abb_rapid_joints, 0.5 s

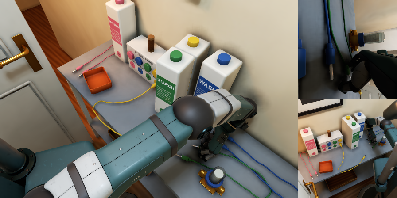R joints -18 76 55 98 131, 509 159 1, -47 33 -82, -58 -82 0, 19, tips 17 23 107, 17 71 108, 7 43 74. Torso joints 705. Base. Camera 234 -94 760, 16 58 -80, 96 -27 -1
MoveAbsJ [-17.6,76.2,54.6,98.5,130.8], vmax, fine, tool0;
g_MoveTo 19.3;
Set_thumb [16.8,22.7,106.5];
Set_index [16.8,70.6,107.9];
Set_middle [6.6,43.4,74.2];
Set_torso [705.4];
Set_base [0.0,0.0,0.0];

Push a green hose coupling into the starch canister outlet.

MoveAbsJ [-17.6,76.1,54.7,98.4,130.8], vmax, fine, tool0;
g_MoveTo 10.0;
Set_thumb [17.3,28.3,106.5];
Set_index [17.9,61.1,108.0];
Set_middle [6.6,43.5,73.5];
Set_base [0.2,0.0,0.0];
